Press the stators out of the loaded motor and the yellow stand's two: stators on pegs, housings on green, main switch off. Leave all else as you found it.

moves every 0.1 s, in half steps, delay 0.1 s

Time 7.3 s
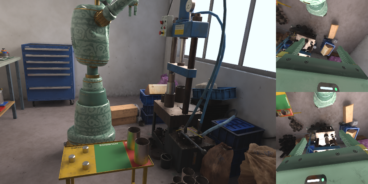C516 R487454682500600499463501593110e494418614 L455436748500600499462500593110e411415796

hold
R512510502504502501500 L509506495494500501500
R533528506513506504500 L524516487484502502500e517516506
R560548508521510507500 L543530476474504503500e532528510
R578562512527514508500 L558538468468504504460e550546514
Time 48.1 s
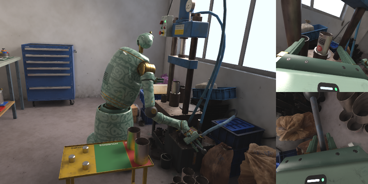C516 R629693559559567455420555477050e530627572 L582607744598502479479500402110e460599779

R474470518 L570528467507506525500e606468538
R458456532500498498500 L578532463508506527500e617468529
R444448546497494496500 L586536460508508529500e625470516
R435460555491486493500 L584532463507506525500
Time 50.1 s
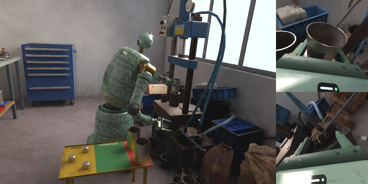C516 R583678626597523507495548412087e497624572 L615610731593528474473499404083e502590783

R515442601487470492500 L489418508500502500500
R519440598487472492500 L467438523502508500500
R521438600487474492500 L440466538502514500500
R521438600487474494500 L424488550500518500500
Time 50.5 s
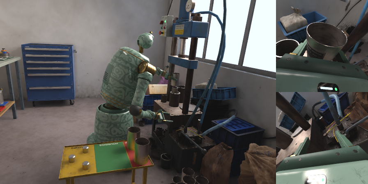C516 R586665649595518527519536409087e502627576 L608596735591528470469500405083e496576790

R521440598489474493500 L420496553498518500500
R521440596489472493500e544518525 L429498546500516500500
R519438598487472494500e550518528 L446500535500512500500
R519438598487474494500 L467500523500508500500
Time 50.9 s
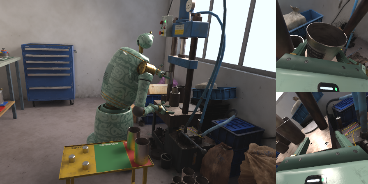C516 R590654667590517541535528411087e508630581 L595596744588528461459500409083e483567794

R519438598487474494500
R519440598487472494500
R519440596489472493500
R519438596489474491500
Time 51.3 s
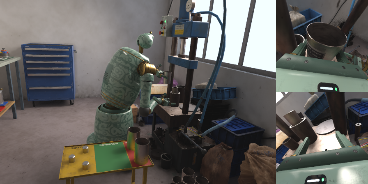C516 R593642688581517555553517417087e519633589 L592596746587528459457500410083e479562795

R519438596487474492500
R519440596487474494500
R519442594487474494500
R515448583489476495500
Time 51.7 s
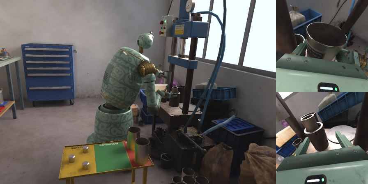C516 R597629709571518568568506427087e537633601 L592596746587528459457500410083e479562795

R510458563492482497500
R507474537494488499500
R504488516
hold
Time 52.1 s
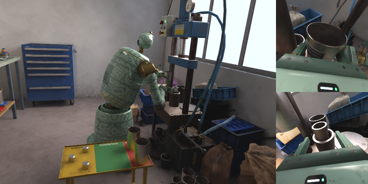C516 R599622720563520575576500435087e550628610 L592596746587528459457500410083e479562795

hold
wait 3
R498500498
hold
hold
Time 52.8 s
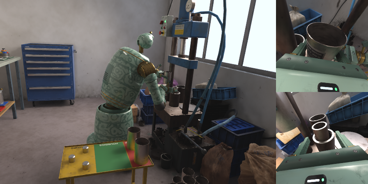C516 R599622720563521575576500436087e551628610 L592596746587528459457500410083e479562795

R502500502
R513506519
R525510539
R536516556
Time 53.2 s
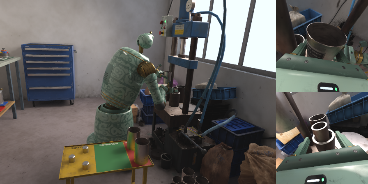C516 R601623723563520575576500435087e552628611 L592596746587528459457500410083e479562795

R542516559
R539514551
R531510538
R517504522
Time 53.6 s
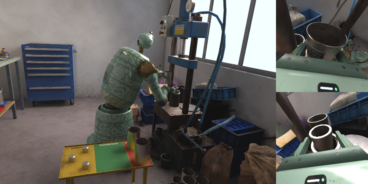C516 R609627734563520575576500435087e556624623 L592596746587528459457500410083e479562795

R505500507500500500460
R500498500500500500460
R500498498500500500460
R498498498500500500490
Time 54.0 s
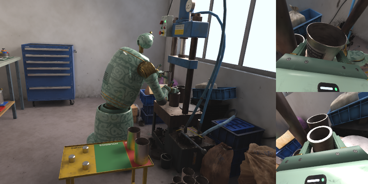C516 R611627736563520575576500435062e557622626 L592596746587528459457500410083e479562795

R498498498500500500490
R498498498500500500490
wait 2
R498472500
R498444500
R498410502502500498500
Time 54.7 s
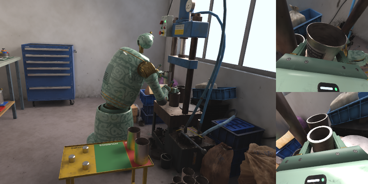C516 R611626736563522574576500435063e557622625 L592596746587528459457500410083e479562795

R498392498
R499386496504502497500
R498394486504504497500
R489422451504510497500
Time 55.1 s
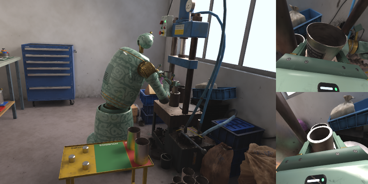C516 R611608735564522574575500434063e562619627 L592596746587528459457500410083e479562795

R485452415502516498500 L499496496
R482480391502522498500e457542447 L516504482500496498500
R481486388504524497500e446542445 L538516467500490498500
R481492388502524498500e446538443 L558526452500484500500
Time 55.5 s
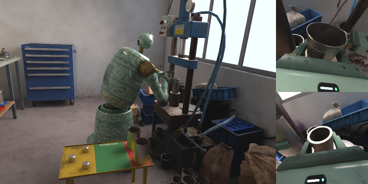C516 R607601718572522565567500426063e558623621 L595597744587528460458500409083e481564795

R481492386502524498500 L569530444500480498500
R481494384502524498500 L571536442500480498500
R483498385502522498500 L562544449500482498500
R490516392504518497500 L538546467
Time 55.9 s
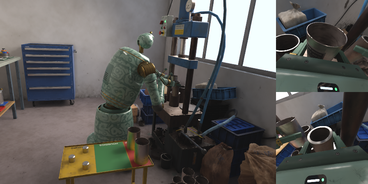C516 R604602694582522553554499416063e547630608 L610605733592528471470500405083e495583788

R498540407 L512546484
R510566438501500496500 L499530496500498500500
R520584471499490496500
R528594496500482498500
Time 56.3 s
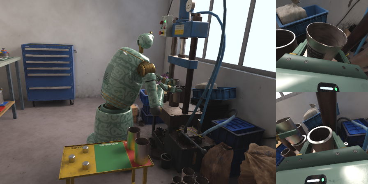C516 R605614679584520550551500414062e541630588 L613614730593528475473500404083e500593782

R529592506500478500500
R523574509500482500500
R515552506498486500500
R506522503
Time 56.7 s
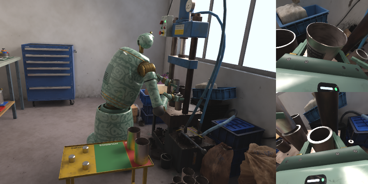C516 R611633680577520561562500421062e545626578 L613614730593528475474500404083e500593782

hold
hold
R498488500502500498500
hold
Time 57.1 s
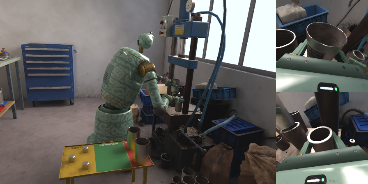C516 R612635680575521562564500423062e547625578 L613614730593528475474500404083e500593782

R498492498
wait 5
L496494499
hold
hold
hold
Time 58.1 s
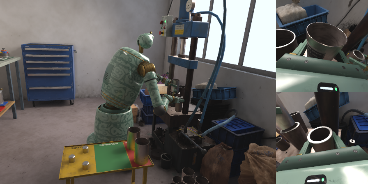C516 R612635680576521562564500423062e546625578 L613614730593528475474500404083e500593782

R496498499500506500500 L500496502494500501500
R496502497500510500500 L503496506488500502500
R496506497500514500500 L505498507482500504500
R499504494500514498500 L505498507480500505500
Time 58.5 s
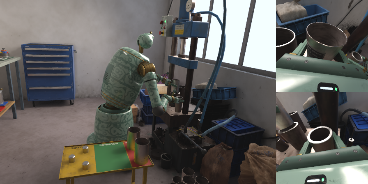C516 R612637680578521558560500420062e545627579 L614614731592527473474494404083e500593782

R496506497500514500500 L505498505484500504500
R496504497502514500500 L503498506488500502500
R495506495502514500500 L500502502
R495506495500514500500 L498508502498500500500
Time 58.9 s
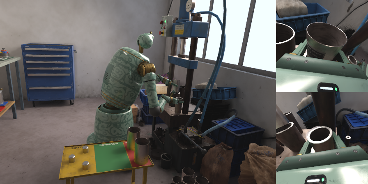C516 R612639679584521550551500414062e539630584 L615614732592527470474483405083e500593782

R497504496500514500500 L499504504
R496504497500512498500 L500500512
L502496514502500500500
R498500500500502500525 L501498510506500497500
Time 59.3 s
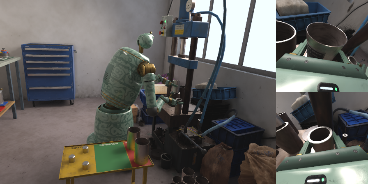C516 R612642679589520542543500410062e535632589 L615616734591527470474482405084e500593782

R500498500 L499500504514500496500
L498504498521500493500
L497506494525498493500
R494500497 L495508495523498493500
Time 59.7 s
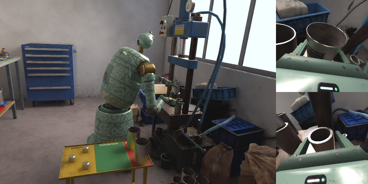C516 R612641678589521541542500409087e534632589 L615617732592527472473493404083e500594781

R474494487 L495508495516500496500
R449488479 L496506497
R421482480502498498500
R404478494 L498500500502498500524
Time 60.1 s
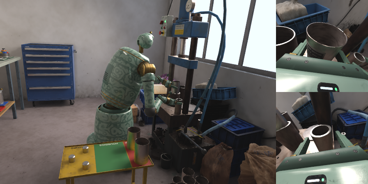C516 R605640676588521542543500410087e531632586 L615618731593527474473499404083e500596780

R407480532503494496500
R418486569505490495523
R427490592507488495500
R432492600509486495500 L494498503
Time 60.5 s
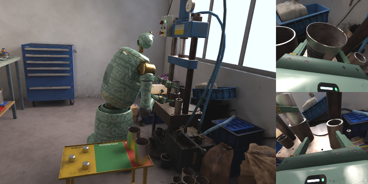C516 R586637684587517547547502412105e520633587 L615618731593527475474500404083e500596780

R441496605507484495500 L473492508
R453504605505480495500 L447486513500502500500
R487518603502472498500 L426496520500504500500
R524536592498466500500 L420516523500506502500
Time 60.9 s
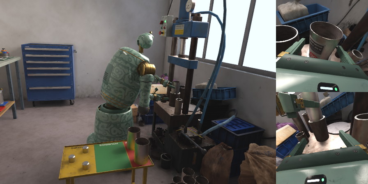C516 R575638708579512560560504420110e521634604 L605617734593527474473500404107e491594784

R560548571494464503500 L448556515501508504500
R581554548492464503500 L483586506501510504500
R593554530491466505500 L504588499503510504500
R594552524491468505500 L504566499
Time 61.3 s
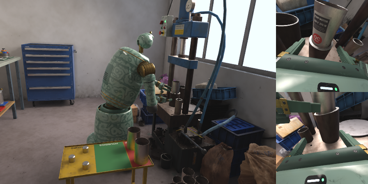C516 R587647719564515575576501435110e536633607 L599630736590530469468499405107e485596784

R579540516491474505500 L502536500500504502500
R558532511492482503500 L500512500
R533516504496490503500
hold
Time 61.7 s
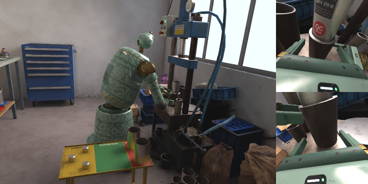C516 R602655723551521583585500448110e554627610 L600637736589531467465499406107e486599782

hold
hold
R502498500
hold
hold
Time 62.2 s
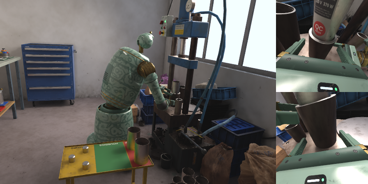C516 R603656723550521584586500449110e555626610 L600637736589531467465499406107e486599782

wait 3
L500500500
hold
hold
L500498500
hold
R500500502 L502500498
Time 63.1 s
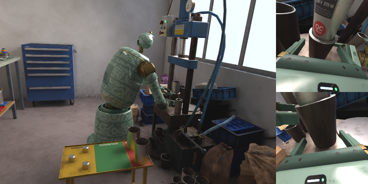C516 R603656723550522584586500448110e555626610 L600637736589531467465499406107e487599782

R508502511 L513504494
R515506524 L527508488
R520508532 L535510487
R521510534 L536512485
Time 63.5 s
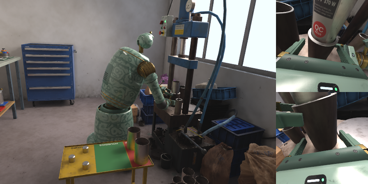C516 R605657727550521584586500449110e555626613 L604639734589531467465499406107e489600780

R521510534498500500500 L536512485502498500500
R521510534 L536512485
R518510532 L533510488
R514512528e490488550 L527510488
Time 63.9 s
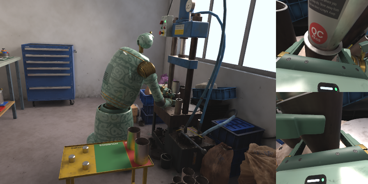C516 R610658734551522584586500448110e553624624 L612641731589531467466500406107e497603777

R506508517498498500500e507488525 L517504492
R501502510500496500460 L506500497500500500460
R498498502500498502460 L500498500500500500460
R496498503500500500490 L498498498500500500460
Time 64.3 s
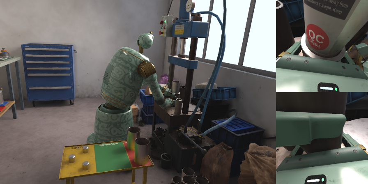C516 R612660736550522584586500449107e553622630 L615642730589531468466500406105e501604774

R496498503500500500490 L498498500500500500490
R496498503500500500490 L498498500500500500490
L498498500500500500490
hold
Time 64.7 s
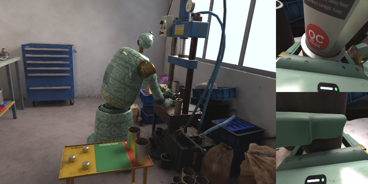C516 R612660736550522584586500449107e553622630 L615642730589531468466500406106e501604774

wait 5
L496498501
hold
hold
R488494504 L490496499
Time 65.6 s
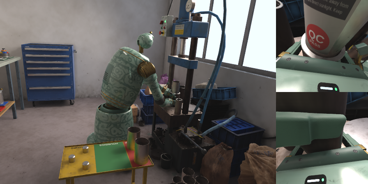C516 R612660736550522584586500449107e553623630 L615642730589531467466500406106e501604775

R480492503 L480492501
R464490503 L464492499
R452490500 L449492499
R441488500 L439490496
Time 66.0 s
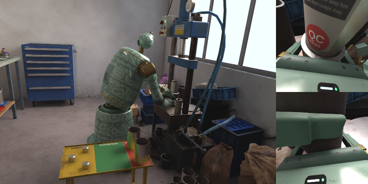C516 R608660736550523584586500449107e551624629 L611643731589532468466500406106e498604776

R439488500502500498500 L437490496
R439488500 L437490496
R441488500 L437490494e440504504
R441488500 L437490494e440504502
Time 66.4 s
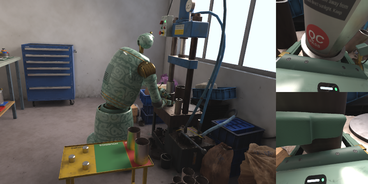C516 R595660736550523583586500448107e547627624 L598643730589532468467500406106e487604778

R441488500 L437490494e440502502
R446488501 L441490496
R454488500 L451490494
R480490501 L475490495
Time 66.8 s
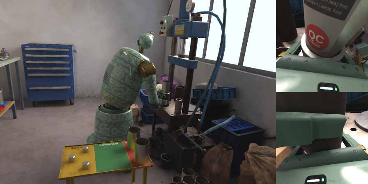C516 R584660736550523583586500448107e541630622 L587643730589532468467500406106e476605778

R500490500 L497492496
R508488499500500498500 L508490503492502501500
R506484497498500500500 L511488511485502506500
R504480499494500503500 L514486516477502511500
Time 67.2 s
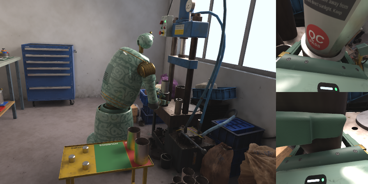C516 R583660736550524583586500448107e540630621 L586643730589532468467498406106e474605778

R506478501492500503500 L515484520474502514500
R506478503490500503500 L515486524472500514500
R507478505490500503500 L515486524470500514500
R507480505490500503500 L515488522474500514500
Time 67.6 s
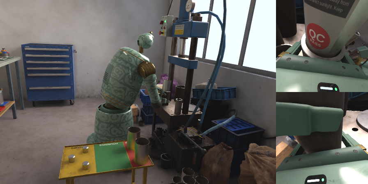C516 R584658737548532581586501449107e545628622 L589641735586535462467481407106e479598783

R506482503494500501510 L513490519479500511500
R506486503498500498500 L508492511487500506500
R504490501
R494502483498500498500
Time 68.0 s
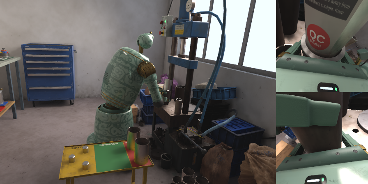C516 R584657739547537580586501449107e550626624 L591640738583536458468470410106e483592786

R480516458496500499500
R460534427492500501500
R453542417490500503460 L502492500494500501500
R456538427490500503460
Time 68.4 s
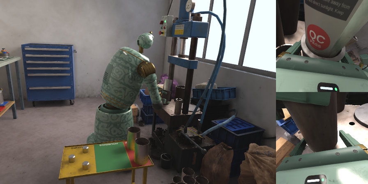C516 R579662729547540579586500449110e548629617 L591640737584536459468471410106e483592786

R467528448494500503460
R486518470496500501484
R493506491
hold
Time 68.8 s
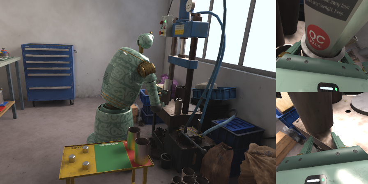C516 R574667720546544577586500449060e544631606 L591640738584536459468471410106e483592786

hold
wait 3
R500498502
hold
hold
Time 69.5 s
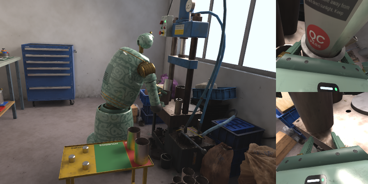C516 R574667720546544577586500449060e544631606 L591640738584536459468471410106e483592786

hold
R504496514 L503490504490500503500
R508496527500502502500 L505488507487500506500
R512498531
R511496523500500500500
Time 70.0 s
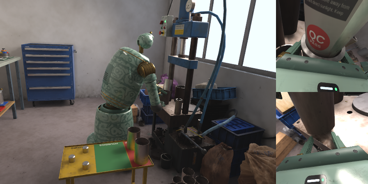C516 R575667723546544577586500449060e544631610 L591640738583536458468468411106e484591787

R510492515 L497486494498498498500
R506488511 L494484489501498496500
R503480506 L489476479511500490500
R503470506 L482468470518502485500
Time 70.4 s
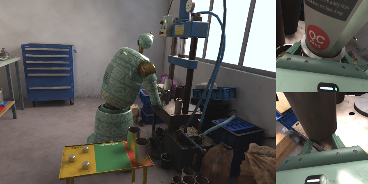C516 R577667726546545577586500448060e546630613 L591640738584536459469470410106e483592786

R503462504 L479458464522504483500
R504456503 L477452461524504481500
R504454501 L477452463524504483500
R504448503 L477448465522506483500
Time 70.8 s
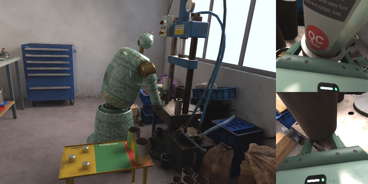C516 R576667725546547576586500448061e546630612 L588636733588534466469487406106e478596784

R504434503 L482438474515506488500
R505420505 L488428483
R507402507508500497500 L492416489
R511398507 L495404491
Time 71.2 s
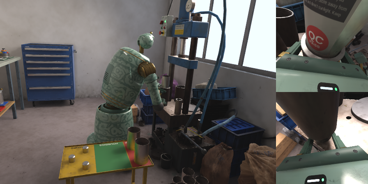C516 R576659724546547575586500448061e548629611 L587627730590532470468500405106e477595785

R533412506 L517416490
R557434503 L543440486
R574458498 L562466484
R581466499 L567474485e564514483
